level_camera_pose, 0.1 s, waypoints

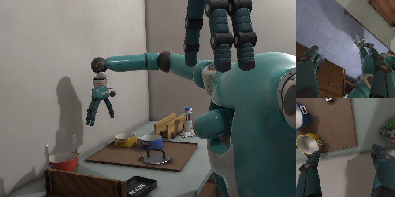R -218 268 1251, -3 100 2, -53 0 -85, 126, tips 0 -74 146, 12 73 147, -12 73 147. L 72 4 347, 0 100 0, -13 0 99, 126, tips 0 75 145, 12 -74 147, -12 -74 147. Base. Camera 454, -1 15 99, 100 4 0
R446567563497600502447500415126t500500500i500500500m500500500 L518501337500600500487500599126t500500500i500500500m500500500 B500500500

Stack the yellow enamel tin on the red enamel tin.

R448569568498600502439500420126i500499500
